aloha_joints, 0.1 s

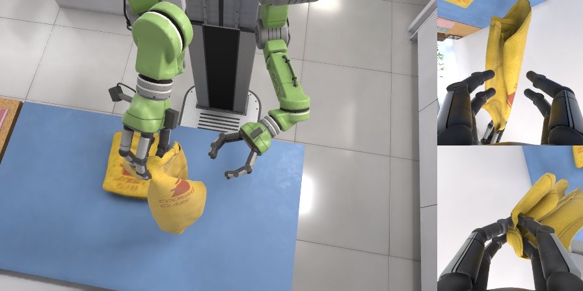R joints -30 15 80 63 32 -152 -90, 567 -50 1388, 73 -12 -67, -61 31 -73, 0, tips 19 4 142, 18 14 149, -18 5 146, -18 -8 148. L joints 17 -40 39 111 93 -78 -132, 473 91 1141, 72 -68 -13, 69 72 1, 53, tips 18 35 146, 18 -35 146, -18 -35 147, -18 34 146. Torso joints 811. Base. Camera 689 125 2000, -30 -6 -95, -17 99 -1
[0.299, -0.692, 0.682, 1.938, 1.630, -1.355, -2.304, 0.42, 0.018, 0.035, 0.146, 0.018, -0.035, 0.146, -0.018, -0.035, 0.147, -0.018, 0.034, 0.146, -0.529, 0.266, 1.390, 1.103, 0.554, -2.645, -1.575, 0.00, 0.019, 0.004, 0.142, 0.018, 0.014, 0.149, -0.018, 0.005, 0.146, -0.018, -0.008, 0.148, 0.811, 0.000, 0.000, 0.000]

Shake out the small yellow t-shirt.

[0.296, -0.655, 0.687, 1.904, 1.623, -1.355, -2.292, 0.43, 0.018, 0.035, 0.146, 0.018, -0.035, 0.146, -0.018, -0.035, 0.147, -0.018, 0.035, 0.146, -0.524, 0.350, 1.300, 1.078, 0.509, -2.567, -1.623, 0.00, 0.019, 0.019, 0.132, 0.018, -0.028, 0.124, -0.018, -0.028, 0.124, -0.018, 0.029, 0.123, 0.812, 0.000, 0.000, 0.000]
